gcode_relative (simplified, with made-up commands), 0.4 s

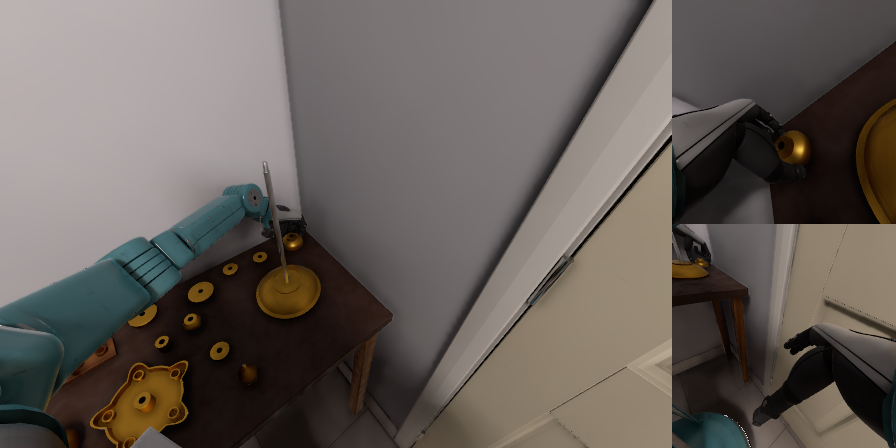R 225 -197 13, 0 52 -86, 100 0 0, 96, tips 15 -12 123, 21 106 124, 4 106 125. L 632 385 19, 0 0 -100, -94 35 0, 35, tips 15 -12 125, 15 -79 125, 6 -45 62. Base. Head 24 42. Camera 156 34 601, 68 30 -67, 41 -91 0

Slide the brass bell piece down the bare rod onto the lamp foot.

T2 G91 G1 X-12.8 Y5.3 Z31.7 A0.1 B0.2 C0.2 S20.0
